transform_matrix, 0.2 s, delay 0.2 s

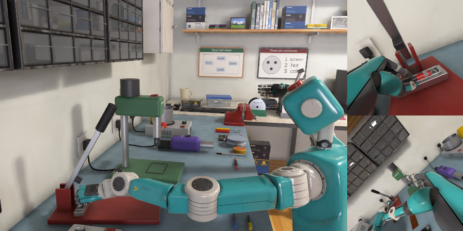R 316 -95 341, -12 99 11, 98 13 -11, 63, tips 10 -8 81, 14 69 82, 3 70 83, -8 70 80, -19 69 68. L 439 541 43, 60 7 -79, -35 -87 -35, 4, tips 10 -18 83, 11 -34 82, 4 -29 47, -6 -27 41, -14 -26 38. Camera -302 754 455, 80 -56 -22, -57 -82 1
right matrix: 0.124 0.985 -0.121 0.316 -0.093 0.133 0.987 -0.095 0.988 -0.111 0.109 0.341; gripper: 0.063; thumb: 0.010 -0.008 0.081; index: 0.014 0.069 0.082; middle: 0.003 0.070 0.083; ring: -0.008 0.070 0.080; little: -0.019 0.069 0.068
left matrix: 0.716 -0.351 0.603 0.439 -0.488 -0.870 0.072 0.541 0.499 -0.346 -0.794 0.043; gripper: 0.004; thumb: 0.010 -0.018 0.083; index: 0.011 -0.034 0.082; middle: 0.004 -0.029 0.047; ring: -0.006 -0.027 0.041; little: -0.014 -0.026 0.038

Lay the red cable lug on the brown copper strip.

right matrix: 0.123 0.985 -0.121 0.317 -0.093 0.133 0.987 -0.093 0.988 -0.110 0.108 0.341
left matrix: 0.721 -0.344 0.601 0.438 -0.481 -0.873 0.077 0.540 0.499 -0.345 -0.795 0.056; gripper: 0.000; thumb: 0.012 -0.027 0.080; index: 0.012 -0.029 0.080; middle: 0.004 -0.029 0.044; ring: -0.006 -0.027 0.040; little: -0.013 -0.026 0.036
